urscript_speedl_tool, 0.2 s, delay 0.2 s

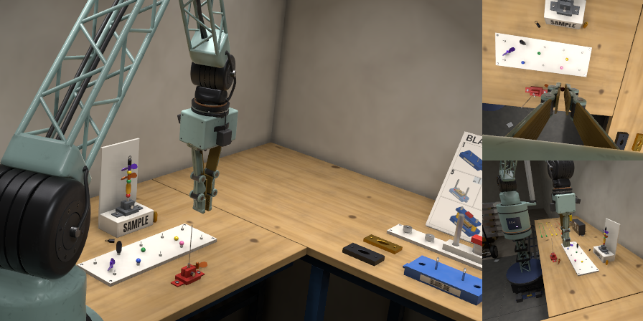R -21 787 1822, 0 100 4, 65 -3 76, 10. Base. Camera 940, 3 34 94, 100 -9 0

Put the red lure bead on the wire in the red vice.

speedl(in_tool([-0.111, -0.181, -0.025, 0.00, 0.00, 0.00]), a=5)
rq_move(255)
set_base([0.000, 0.000, 0.00])
